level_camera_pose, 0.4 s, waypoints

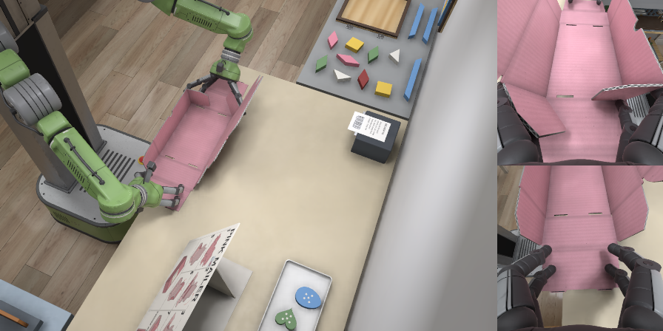R -219 1150 647, 27 75 60, 91 0 -40, 84, tips 18 -50 146, 18 50 147, -18 49 147, -18 -49 147. L -81 1151 948, -30 67 -68, -92 -2 39, 126, tips 18 101 127, 18 -100 130, -18 -67 149, -18 68 149. Base. Camera 1179, 2 85 53, 100 -2 0
R445788412527575560591500460084t500500500i500500500m500500500r500500500 L480788487470567432408498539126t500500500i500500500m500500500r500500500 B500500500

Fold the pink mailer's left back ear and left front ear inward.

R447787413530567568592500460126t500475500i500526498m500533496r500471497 L479790486471567432408500539126t500499501m500505501r500496501
